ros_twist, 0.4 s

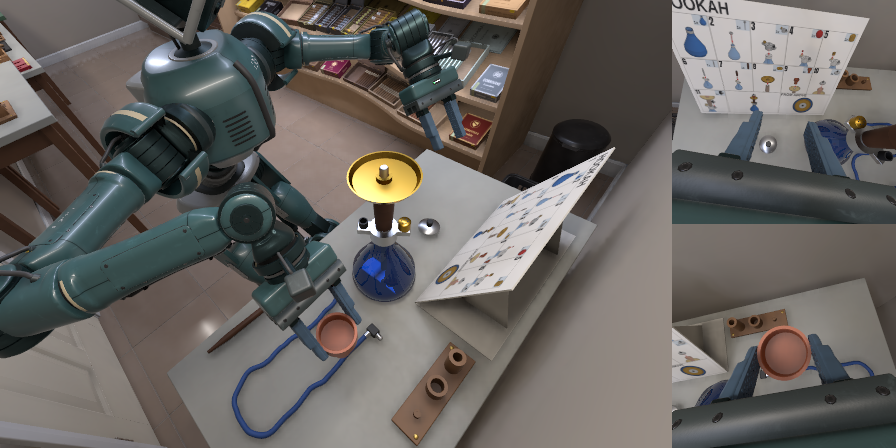R 470 -387 285, 52 -23 -82, -40 -92 0, 57. L 548 44 314, 52 -37 -77, -58 -82 1, 50. Base. Camera 575 -519 722, -31 55 -77, 93 36 -11

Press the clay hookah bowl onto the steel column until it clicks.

right_twist: {linear: {x: -0.007, y: 0.130, z: 0.190}, angular: {x: 0.00, y: 0.01, z: 0.42}}
right_gripper: {position: 0.047}
left_twist: {linear: {x: 0.000, y: 0.000, z: 0.000}, angular: {x: 0.00, y: 0.00, z: 0.00}}
left_gripper: {position: 0.050}
cmd_vel: {linear: {x: 0.000, y: 0.000}, angular: {z: 0.000}}
